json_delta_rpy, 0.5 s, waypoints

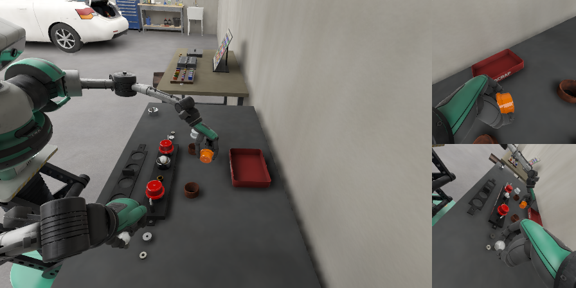R 517 -331 142, 1 0 -100, 16 99 1, 15, tips 15 32 124, 24 64 126, 6 60 125, -10 43 55, -22 42 50. L 695 80 42, -5 -36 -93, -99 13 1, 28, tips 15 -16 124, 15 -73 126, 6 -45 63, -10 -43 56, -22 -41 51. Base. Camera 690 -605 596, 5 81 -58, 100 -2 5

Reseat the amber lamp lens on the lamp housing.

{"right": {"position": {"x": 0.4, "y": 0.4, "z": 0.1}, "grip": 0.01, "thumb": {"thumb_x": 2.6, "thumb_y": 19.9, "thumb_z": -7.0}, "index": {"index_x": -2.9, "index_y": -15.4, "index_z": -6.0}, "middle": {"middle_x": 0.3, "middle_y": -4.5, "middle_z": -1.9}, "ring": {"ring_x": -0.3, "ring_y": 0.5, "ring_z": 0.6}, "little": {"little_x": 0.4, "little_y": 0.0, "little_z": -0.1}}, "left": {"position": {"x": 0.0, "y": 0.0, "z": -12.0}, "rotation": {"roll": -2.4, "pitch": -0.2, "yaw": 0.4}, "grip": 0.15, "thumb": {"thumb_x": 0.0, "thumb_y": -1.9, "thumb_z": -0.5}, "index": {"index_x": -0.1, "index_y": 2.1, "index_z": -0.5}, "middle": {"middle_x": 0.0, "middle_y": -0.1, "middle_z": 0.0}, "ring": {"ring_x": -0.1, "ring_y": -0.3, "ring_z": -0.2}, "little": {"little_x": 0.4, "little_y": 0.0, "little_z": 0.0}}, "base": {"forward": 0.1, "left": 0.7, "turn_left": 0.0}}
